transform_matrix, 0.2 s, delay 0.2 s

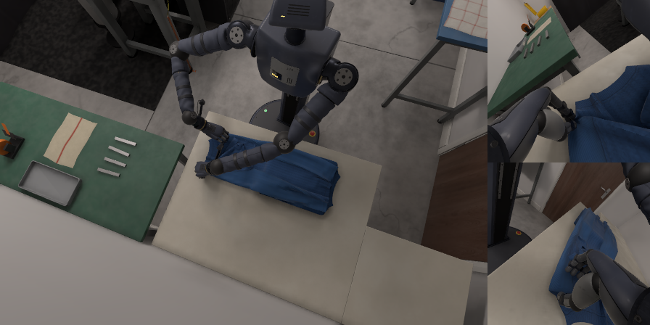R 393 -204 826, -2 9 -100, -21 97 9, 43, tips 15 18 124, 21 76 125, 4 76 126, -12 76 121, -28 78 109. L 589 -171 817, -1 3 -100, -31 95 3, 0, tips 15 -35 124, 21 -50 125, 8 -48 126, -13 -47 121, -28 -49 110. Base. Camera 731 254 2196, -19 -19 -96, -50 86 -8
right matrix: -0.977 -0.210 -0.017 0.393 -0.211 0.974 0.087 -0.204 -0.002 0.089 -0.996 0.826; gripper: 0.043; thumb: 0.015 0.018 0.124; index: 0.021 0.076 0.125; middle: 0.004 0.076 0.126; ring: -0.012 0.076 0.121; little: -0.028 0.078 0.109
left matrix: -0.950 -0.313 -0.009 0.589 -0.314 0.949 0.027 -0.171 0.000 0.029 -1.000 0.817; gripper: 0.000; thumb: 0.015 -0.035 0.124; index: 0.021 -0.050 0.125; middle: 0.008 -0.048 0.126; ring: -0.013 -0.047 0.121; little: -0.028 -0.049 0.110
base: 0.000 0.000 0.000

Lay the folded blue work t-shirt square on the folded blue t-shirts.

right matrix: -0.977 -0.211 -0.018 0.394 -0.211 0.973 0.088 -0.204 -0.001 0.090 -0.996 0.815; middle: 0.003 0.075 0.126; ring: -0.013 0.076 0.121; little: -0.028 0.077 0.109
left matrix: -0.950 -0.313 -0.011 0.589 -0.313 0.949 0.028 -0.170 0.002 0.031 -1.000 0.813; thumb: 0.020 -0.070 0.107; index: 0.019 -0.029 0.116; middle: 0.005 -0.037 0.120
